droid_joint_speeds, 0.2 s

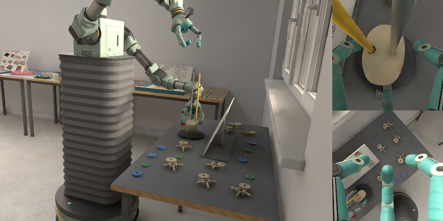R joints 130 30 -125 92 116 -95 -117, 618 -279 494, 44 -36 -82, -87 -40 -29, 51, tips 0 -43 146, 37 22 146, 12 -7 125. L joints 42 8 -31 54 88 -83 74, 596 12 65, 10 -66 -74, -81 -49 33, 89, tips 0 56 146, 49 -29 147, -39 -23 147. Torso joints 448. Base. Camera 908 -1460 523, -29 92 -25, 95 31 5

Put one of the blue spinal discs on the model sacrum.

[0.00, 0.00, 0.00, 0.00, 0.00, 0.00, 0.00, 0.61, 0.000, 0.000, 0.000, 0.000, 0.000, 0.000, 0.011, -0.005, -0.025, 0.00, 0.00, 0.00, 0.00, 0.00, 0.00, 0.00, 0.37, 0.000, 0.000, 0.000, 0.000, 0.000, 0.000, 0.000, 0.000, 0.000, 0.000, 0.000, 0.000, 0.00]
